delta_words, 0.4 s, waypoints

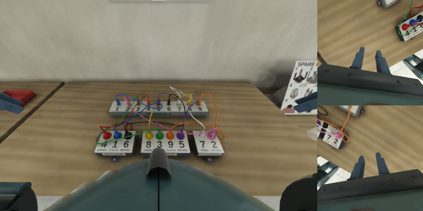R 415 217 215, -24 93 27, 75 0 66, 30. L -420 222 216, 22 94 25, 74 0 -67, 30. Base. Head 0 46. Camera 432, 0 72 70, 100 0 0

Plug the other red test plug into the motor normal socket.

done
